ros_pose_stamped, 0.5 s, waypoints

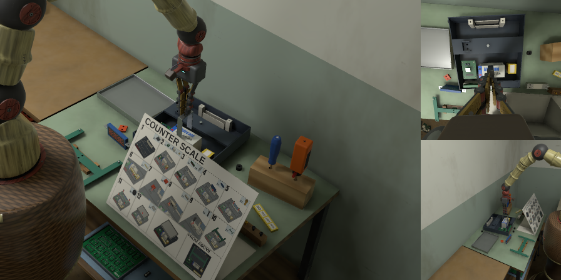R 542 -268 189, 0 1 -100, -27 -96 -1, 3. Base. Camera -845 -790 1367, 72 22 -66, 36 -93 8
pose: {position: {x: 0.5415, y: -0.2684, z: 0.1892}, orientation: {x: -0.991, y: 0.136, z: -0.001, w: 0.003}}
gripper: {position: 0.0029}
base: {forward: 0.0000, left: 0.0000, turn_left: 0.000}

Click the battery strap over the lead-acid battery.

pose: {position: {x: 0.5411, y: -0.2723, z: 0.1844}, orientation: {x: -0.990, y: 0.139, z: -0.001, w: -0.001}}
gripper: {position: 0.0000}
base: {forward: 0.0007, left: 0.0006, turn_left: 0.000}
